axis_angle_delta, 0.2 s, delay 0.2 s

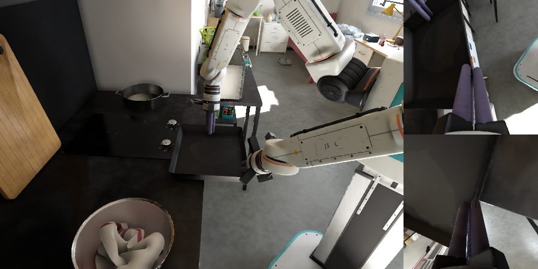R 247 -614 9, 20 20 -96, 27 -95 -14, 9. L 321 -364 20, -31 -60 -73, -67 68 -28, 9. Camera 856 -11 570, -56 -60 -56, -74 67 3

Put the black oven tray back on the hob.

right position: 0.0 -0.1 -0.4; rotation: -0.68 0.73 -0.02 0.3; gripper: 0.0
left position: 0.0 0.0 0.0; rotation: 0.94 0.20 0.26 0.1; gripper: 3.6
